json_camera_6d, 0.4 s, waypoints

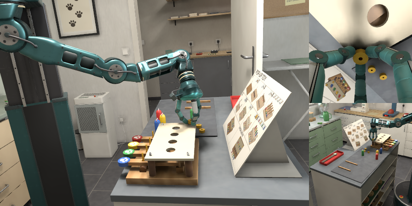R 144 68 991, 10 95 28, -23 -25 94, 20, tips 0 -19 152, 16 9 151, -15 9 152. Base. Camera 466, -10 -96 -28
{"arm": {"position": [0.144, 0.068, 0.991], "rotation": [-0.967, 0.163, -0.194, -0.231, -0.251, 0.940], "gripper": 0.020, "thumb": [0.000, -0.019, 0.152], "index": [0.016, 0.009, 0.151], "middle": [-0.015, 0.009, 0.152]}, "base": [0.000, 0.000, 0.000]}

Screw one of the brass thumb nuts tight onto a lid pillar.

{"arm": {"position": [0.143, 0.068, 0.991], "rotation": [-0.967, 0.159, -0.200, -0.236, -0.253, 0.938], "gripper": 0.023, "thumb": [0.000, -0.020, 0.152], "index": [0.017, 0.009, 0.151], "middle": [-0.016, 0.009, 0.152]}, "base": [0.000, 0.000, 0.000]}
